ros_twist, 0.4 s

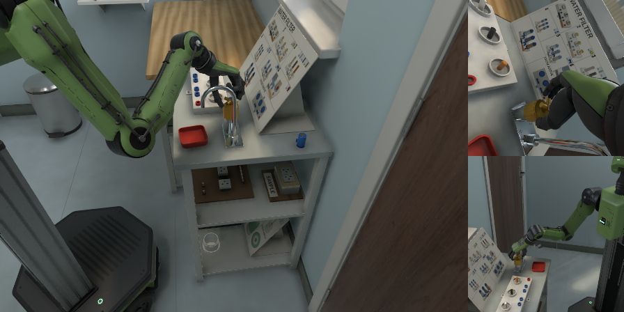R 486 -338 110, -5 -31 -95, 98 -21 2, 51, tips 15 14 124, 24 81 125, 6 81 125, -10 40 66. Base. Camera -195 -845 664, 59 42 -68, 59 -81 1

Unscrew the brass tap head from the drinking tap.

twist: {linear: {x: 0.019, y: -0.001, z: 0.017}, angular: {x: 0.19, y: -0.02, z: -0.34}}
gripper: {position: 0.043}
thumb: {thumb_x: 0.001, thumb_y: 0.009, thumb_z: 0.000}
index: {index_x: 0.000, index_y: -0.006, index_z: 0.000}
middle: {middle_x: 0.000, middle_y: -0.007, middle_z: 0.000}
ring: {ring_x: 0.000, ring_y: 0.000, ring_z: 0.000}
cmd_vel: {linear: {x: 0.000, y: 0.000}, angular: {z: 0.000}}
